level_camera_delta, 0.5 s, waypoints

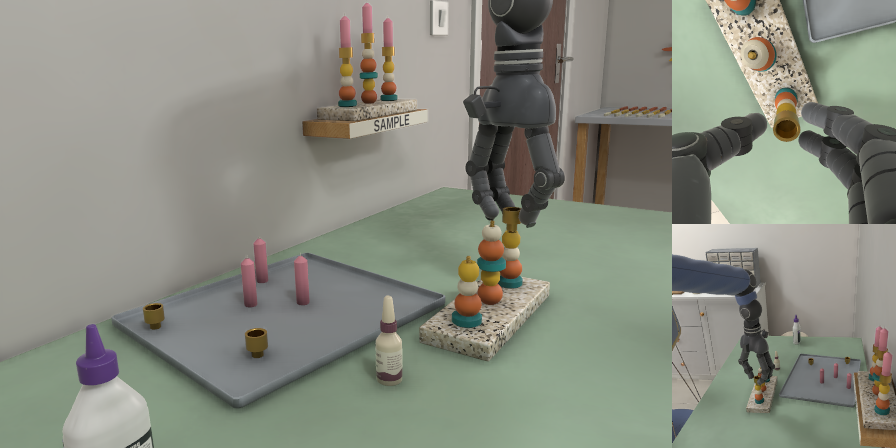R 234 204 780, 1 100 0, -45 0 89, 32, tips 0 -28 176, 15 26 178, -15 26 178. Base. Camera 343, -1 27 96, 100 4 0

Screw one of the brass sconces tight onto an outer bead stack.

R501501502500502500489t500510500i500495500m500490500 B500500500
